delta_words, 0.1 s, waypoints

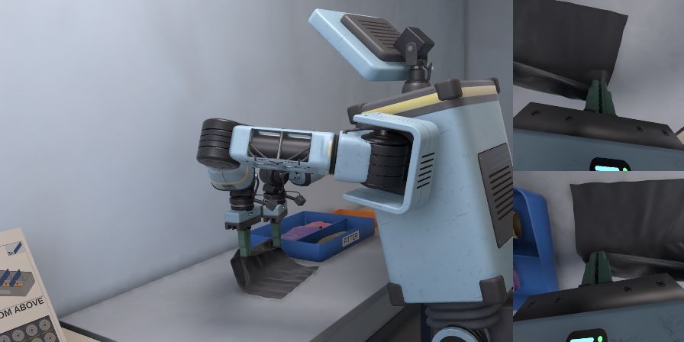R 41 448 1619, 0 100 0, -29 0 -96, 3. L -51 427 1463, 1 100 0, -53 0 -85, 2. Base. Camera 534, -1 14 99, 100 5 0

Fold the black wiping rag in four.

R left 21 down 5 away 13 ccw 2 open 1 L left 24 down 4 away 14 ccw 1 close 2
